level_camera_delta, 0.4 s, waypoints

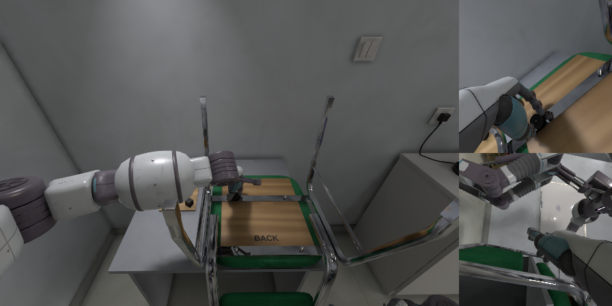R 320 705 215, -69 37 62, -72 -33 -61, 0, tips 83 118 98, 33 101 130, 7 105 137. L 19 563 515, 0 100 0, -14 0 -99, 0, tips 4 -44 152, 40 -74 155, 9 -55 87. Base. Head 0 35. Camera 1402, 0 58 81, 100 0 0

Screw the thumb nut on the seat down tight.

R500500500t501500500i500500500m500500500 L499501501500500500515t510511500i490490500m500500500 B500500500
